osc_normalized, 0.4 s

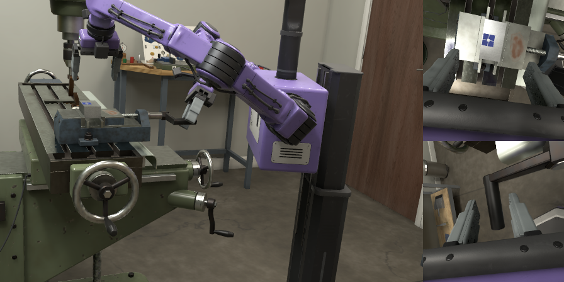R 338 96 1016, 32 60 -73, 30 -80 -53, 44. L 596 154 1140, 15 -40 -91, -93 -36 0, 94. Base. Camera 374 1550 1364, -7 -96 -27, -100 5 8

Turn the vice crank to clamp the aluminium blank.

[-0.060, -0.143, 0.324, -0.275, -0.109, -0.002, -0.90, 0.000, 0.000, 0.000, 0.000, 0.000, 0.000, -1.00, 0.000, 0.000, 0.000]
